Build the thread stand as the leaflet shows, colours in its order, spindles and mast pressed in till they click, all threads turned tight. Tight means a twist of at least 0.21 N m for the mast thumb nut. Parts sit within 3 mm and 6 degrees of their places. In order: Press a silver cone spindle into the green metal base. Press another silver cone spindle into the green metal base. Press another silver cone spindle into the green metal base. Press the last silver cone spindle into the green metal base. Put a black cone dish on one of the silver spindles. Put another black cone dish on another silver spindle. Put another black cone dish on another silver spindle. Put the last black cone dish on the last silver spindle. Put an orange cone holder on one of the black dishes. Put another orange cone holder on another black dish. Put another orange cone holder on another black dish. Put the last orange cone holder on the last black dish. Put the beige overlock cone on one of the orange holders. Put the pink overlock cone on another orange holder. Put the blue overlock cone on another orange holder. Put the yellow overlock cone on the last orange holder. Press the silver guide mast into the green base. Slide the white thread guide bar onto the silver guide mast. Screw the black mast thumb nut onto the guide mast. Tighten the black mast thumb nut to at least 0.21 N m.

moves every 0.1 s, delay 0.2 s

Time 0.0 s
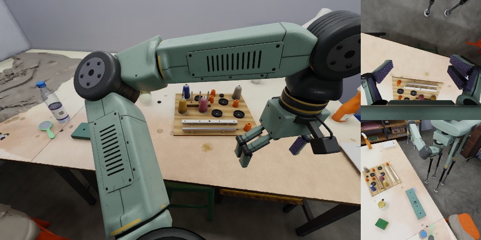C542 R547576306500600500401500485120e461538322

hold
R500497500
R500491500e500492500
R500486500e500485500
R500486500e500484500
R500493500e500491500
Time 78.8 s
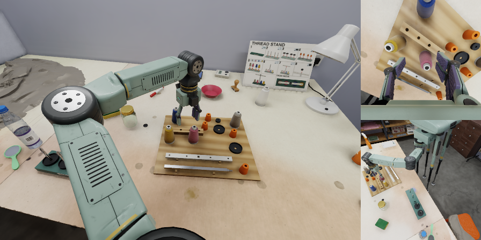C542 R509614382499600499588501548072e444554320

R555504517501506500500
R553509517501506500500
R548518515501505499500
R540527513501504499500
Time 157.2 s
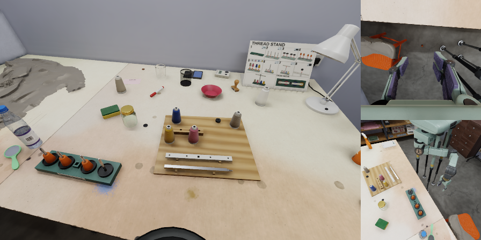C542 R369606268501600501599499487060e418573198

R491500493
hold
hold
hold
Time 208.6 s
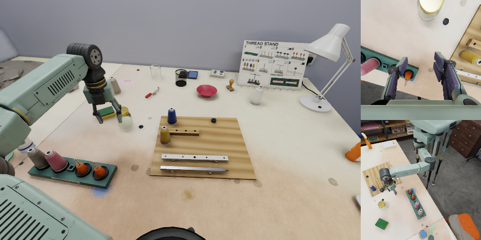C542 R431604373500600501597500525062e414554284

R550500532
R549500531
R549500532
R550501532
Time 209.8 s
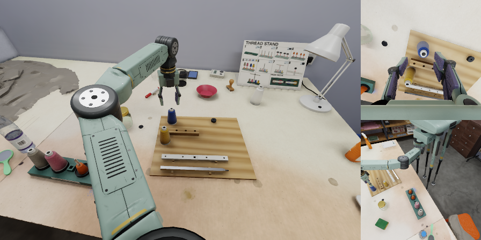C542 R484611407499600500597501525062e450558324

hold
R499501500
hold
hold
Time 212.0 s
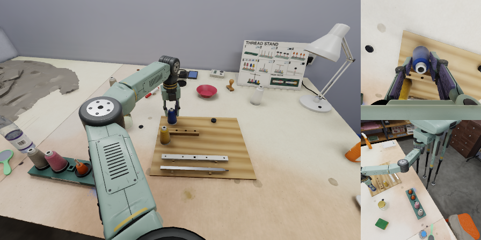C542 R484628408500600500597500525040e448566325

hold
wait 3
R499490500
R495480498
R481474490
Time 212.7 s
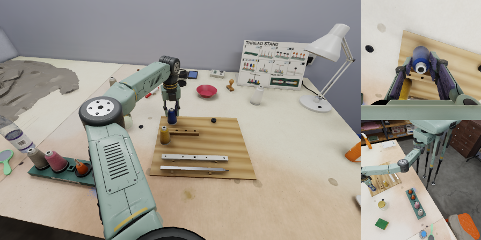C542 R484627408500600500597500525040e448566325

R467475481e473490481
R455479475
R451484472
R449487470
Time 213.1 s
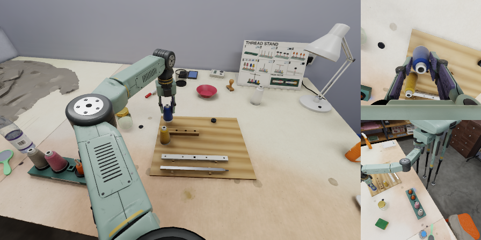C542 R475618403500600501597500525040e439561317

R452488469
R453488468
R452487465
R454487464
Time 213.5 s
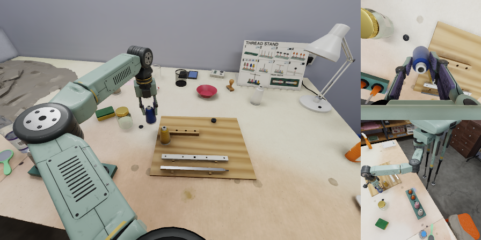C542 R455612390500600501597500525040e425558302

R455487463
R456487461
R458487460
R459487459
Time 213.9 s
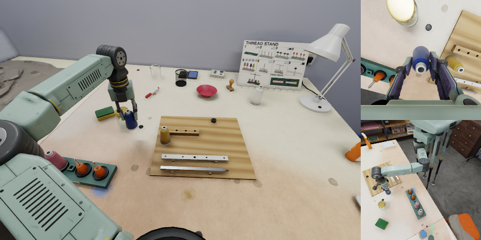C542 R436607375500600501597500525040e415555285

R460488458
R461488457
R462487455
R464487455
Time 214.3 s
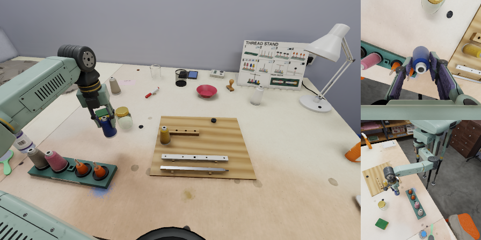C542 R420602358500600500597500525040e409553267

R466489455
R471494460
R477501468
R486509481
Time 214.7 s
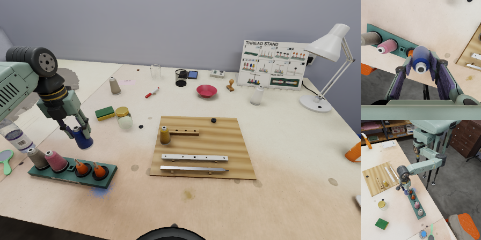C542 R406597340500600501597500525040e407553249

R494513493
R499510499
hold
hold
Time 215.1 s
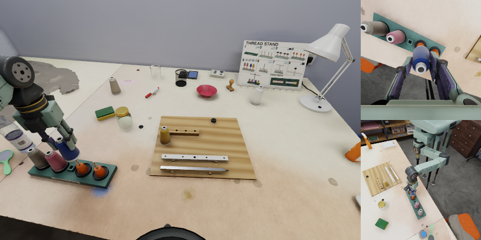C542 R401601333500600500597500525040e406555244

hold
R500500500
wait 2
R499505500501500501500
R499509501
R499512501e498509498
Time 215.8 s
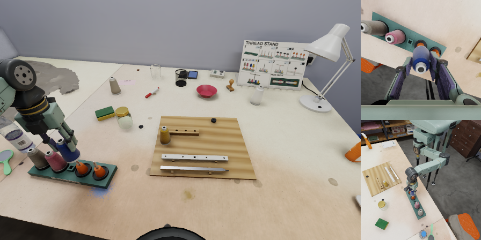C542 R400601333500600500597500525040e406555244

R499513500e498509499
R500520500e497513499
R500526500
R500533500
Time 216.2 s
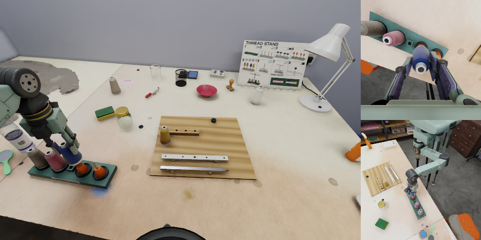C542 R400608333499600501597500525040e405559243

R500537500
R500530500
R500520500
R500510500
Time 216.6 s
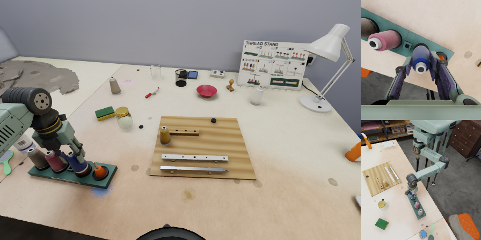C542 R400621333499600501597500525040e404566243

hold
hold
R500501499500500500522
hold
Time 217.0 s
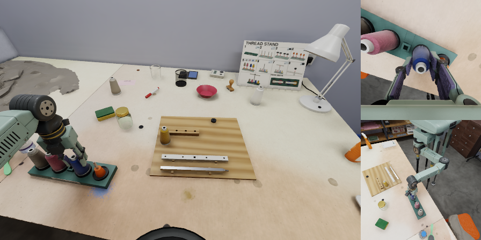C542 R400624333499600501597500525040e404567243

hold
hold
hold
hold
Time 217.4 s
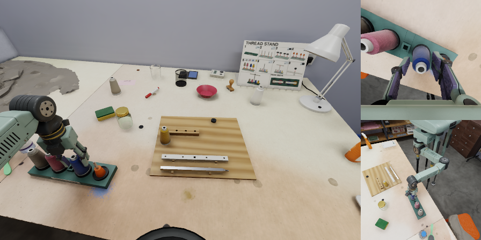C542 R400624333499600501597500525061e404567242

hold
hold
R500489500
R501478501
R504468503
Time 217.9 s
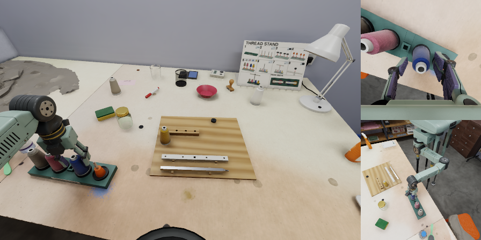C542 R400623333499600501597500525062e404566242

R510468506
R524473513
R538480520
R546488524
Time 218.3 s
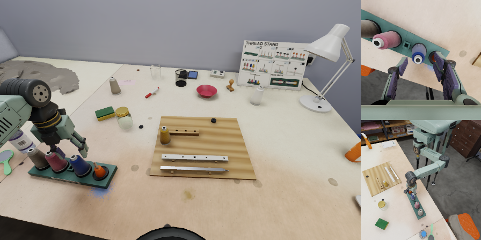C542 R405610336499600501597500525062e405560245

R549494526
R549497526
R549499526
R551500526
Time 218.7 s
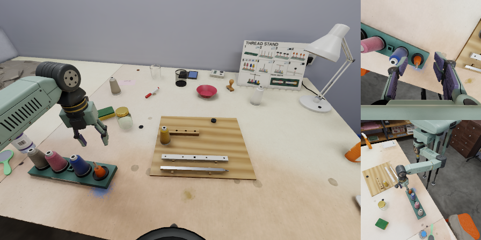C542 R424607346499600501597501525062e407556258

R551501526
R550500527500500499500
R548500526
R549500526
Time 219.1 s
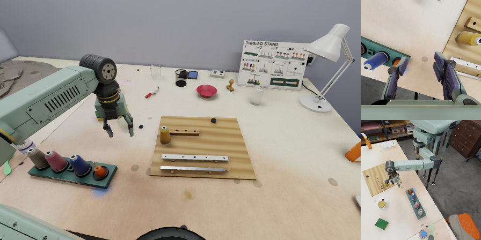C542 R445607357499600500597501525062e411553274

R549501526
R549503526e521502541
R546505524
R539509520
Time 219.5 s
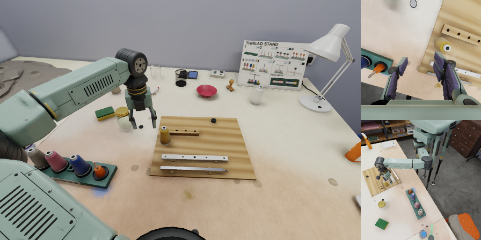C542 R465607368499600500597501525062e418552291

R530512516
R517515509
R507514503
R500509500
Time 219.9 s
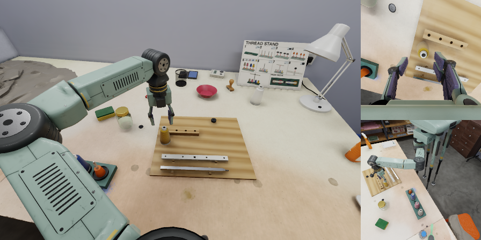C542 R477612374499600500597501525062e425554301

hold
R500501500
hold
hold
hold
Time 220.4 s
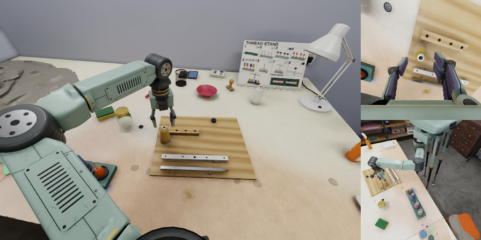C542 R478614375500600501597500525062e425555301

hold
R500508500
R500517500
R500526499
R501528499500500500487
R500525500
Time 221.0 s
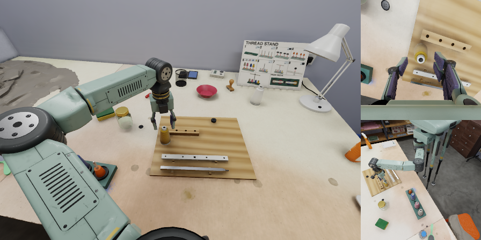C542 R478620374500600500597500525062e424558302

R500517500
R500508500
hold
R500500500
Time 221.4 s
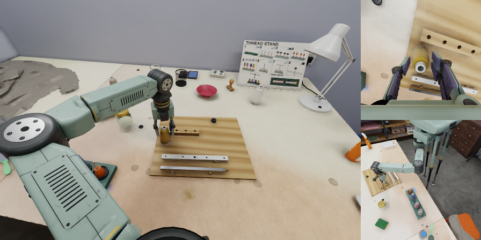C542 R478628374500600500597500525049e423561302

R500500500500500500460
R500500500500500500460
R500500500500500500460
R500500500500500500460
R500500500500500500490
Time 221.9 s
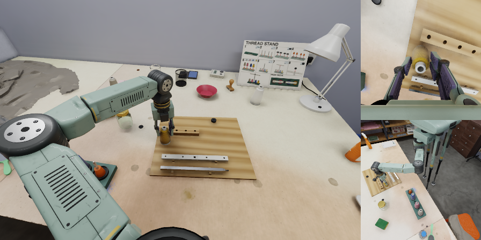C542 R478628374500600500597500525040e423561302

R500500500500500500490
R500500500500500500490
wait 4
R499492499
R495482497
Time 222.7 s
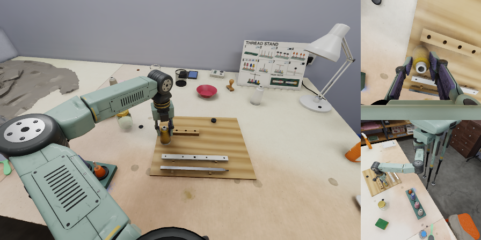C542 R478628374500600500597500525039e423561302

R484474488
R471471478
R461473471
R457476469
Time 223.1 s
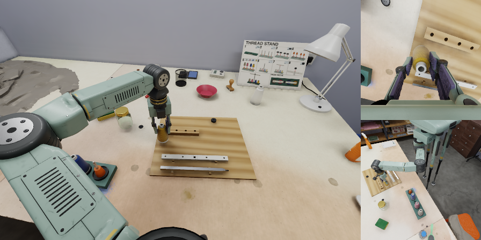C542 R472619370500600501597500525039e420557295

R457480468
R455481467e482497454
R454481466
R455482467
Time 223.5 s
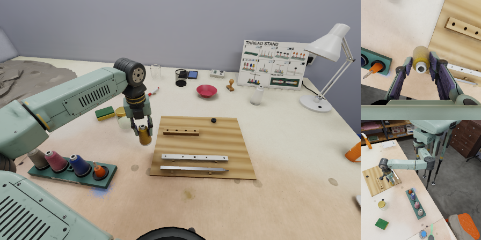C542 R454609356500600501597500525039e411553276

R454481467
R455482467
R456483468
R457486468
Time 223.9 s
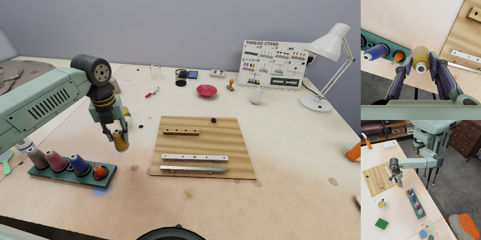C542 R436602343500600501597500525039e407552257

R463491472
R471497478
R482505488
R492510495
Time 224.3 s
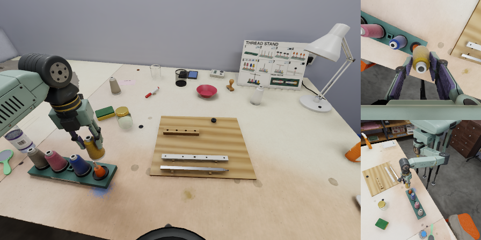C542 R421598331500600501597500525039e407553243

hold
R500503500
hold
hold
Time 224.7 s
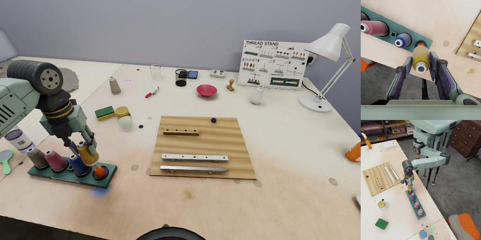C542 R419601330500600500597500525039e407554241

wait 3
R500505500
R500509500501500500500
R499512500
R499513500
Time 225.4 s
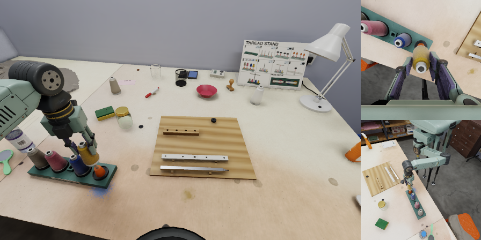C542 R419603330500600501597500525039e406555241

R500520500
R500527500
R500534500
R500535500
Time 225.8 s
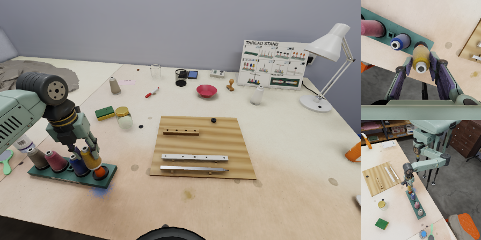C542 R419611330500600501597500525039e405559240

R500530500
R500520500
R500509500
R500503500
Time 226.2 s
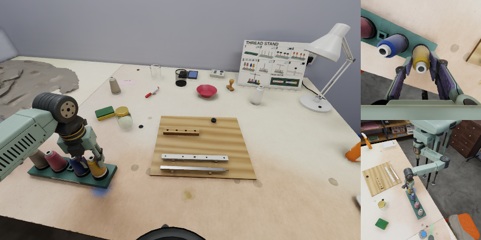C542 R419622330500600501597500525039e405565240

hold
hold
R500501500500500500523
hold
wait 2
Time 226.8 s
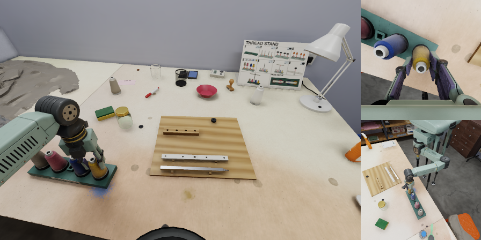C542 R419623330500600501597500525042e404565240

hold
hold
hold
hold
